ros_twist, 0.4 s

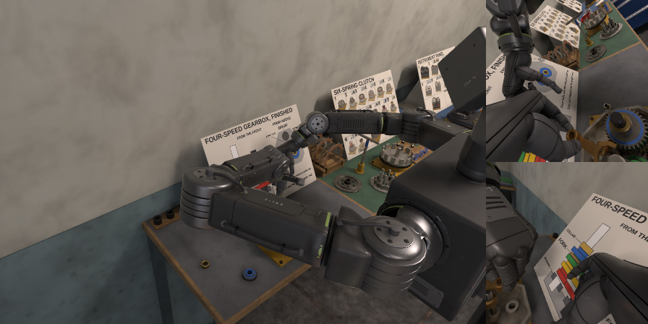R 557 -69 152, -27 33 -91, 77 63 0, 48, tips 13 -2 105, 13 81 105, 6 36 62, -9 34 55, -18 33 50. L 489 -10 144, 0 0 -100, -52 85 0, 6, tips 13 -26 104, 13 -51 106, 6 -38 54, -8 -35 48, -18 -35 44. Base. Camera -58 611 825, 62 -54 -57, -64 -77 3

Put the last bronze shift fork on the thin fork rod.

right_twist: {linear: {x: 0.000, y: 0.000, z: 0.000}, angular: {x: 0.00, y: 0.00, z: 0.00}}
right_gripper: {position: 0.048}
right_thumb: {thumb_x: 0.000, thumb_y: 0.000, thumb_z: 0.000}
right_index: {index_x: 0.000, index_y: 0.000, index_z: 0.000}
right_middle: {middle_x: 0.000, middle_y: 0.000, middle_z: 0.000}
right_ring: {ring_x: 0.000, ring_y: 0.000, ring_z: 0.000}
right_little: {little_x: 0.000, little_y: 0.000, little_z: 0.000}
left_twist: {linear: {x: -0.005, y: 0.002, z: -0.002}, angular: {x: -0.01, y: 0.02, z: -0.01}}
left_gripper: {position: 0.000}
left_thumb: {thumb_x: 0.000, thumb_y: 0.000, thumb_z: 0.000}
left_index: {index_x: 0.000, index_y: 0.000, index_z: 0.000}
left_middle: {middle_x: 0.000, middle_y: 0.000, middle_z: 0.000}
left_ring: {ring_x: 0.000, ring_y: 0.000, ring_z: 0.000}
left_little: {little_x: 0.000, little_y: 0.000, little_z: 0.000}
cmd_vel: {linear: {x: 0.000, y: 0.000}, angular: {z: 0.000}}
